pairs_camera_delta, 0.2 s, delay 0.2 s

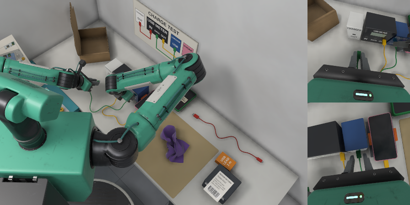R -121 -33 1490, 28 22 93, 70 61 -36, 28. L -298 -104 1500, 47 -1 88, 70 61 -37, 12. Base. Camera 1301, 2 -54 -84

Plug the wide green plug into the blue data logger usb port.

R: position x=+5 y=-44 z=-66 rotation rx=+1.5 ry=-0.5 rz=-4.3 grip=+8 | L: position x=+22 y=+6 z=+2 grip=-12 | base forward=+0 left=+0 turn_left=+0.0
